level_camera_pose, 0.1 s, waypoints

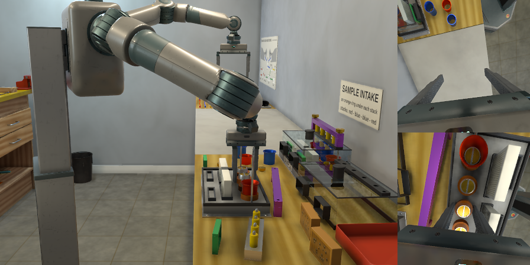R 157 440 1233, 0 100 0, -100 0 0, 53. L 168 156 1890, 0 100 0, -100 0 6, 128. Base. Camera 483, 0 22 98, 100 0 0
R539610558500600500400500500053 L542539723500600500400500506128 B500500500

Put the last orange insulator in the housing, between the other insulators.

R539610558500600500400500499064 L542539722500600500400500507128 B500499500
